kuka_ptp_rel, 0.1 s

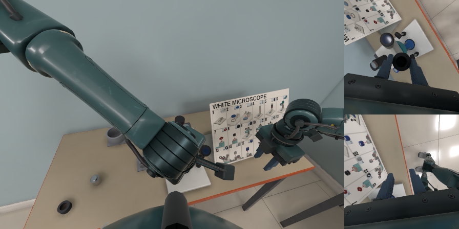R joints 97 70 -110 121 -95 76 -54, 371 -297 184, 0 1 -100, -96 -27 0, 37. L joints 119 7 -111 132 -112 65 6, 327 -36 271, 48 -21 -85, -67 55 -50, 39. Torso joints 459. Base. Camera 113 2 614, 75 2 -66, 2 -100 0

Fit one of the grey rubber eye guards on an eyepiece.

L: PTP_REL {A1 -0.27, A2 0.05, A3 -0.33, A4 -0.24, A5 -0.38, A6 -0.16, A7 -0.15}
L: GRIP(28.6)
